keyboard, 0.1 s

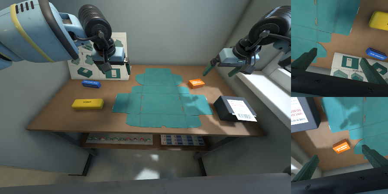R 338 267 381, 1 94 33, -100 0 4, 110. L -140 267 398, 0 94 33, -100 -1 3, 110. Base. Head -2 49. Camera 456, 0 75 66, 100 0 0

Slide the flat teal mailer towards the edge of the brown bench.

R> f9 w4 L> f10 w4
